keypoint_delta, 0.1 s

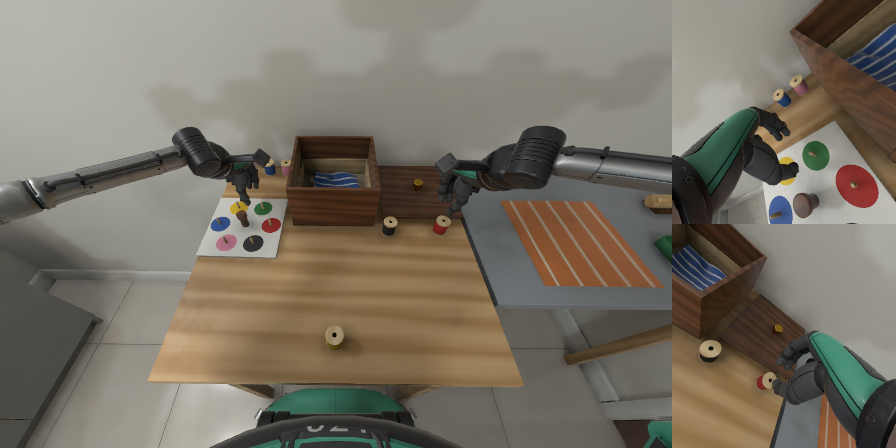R 245 401 377, 0 100 -1, 1 1 100, 22, tips 15 29 124, 23 65 125, 6 66 125, -10 40 66, -22 38 59. L -221 455 466, 0 100 -1, 0 -1 -100, 44, tips 15 -18 125, 24 -76 126, 6 -77 125, -10 -40 66, -21 -39 59. Base. Head 0 45. Camera 502, 0 78 62, 100 0 0

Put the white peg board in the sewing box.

R501499500498501496498501505t500500500m500500500r500500501l500500500 L500492500500501496500501505t500500500i500500500m500501500r500500500l500500500 B500500500 E500500
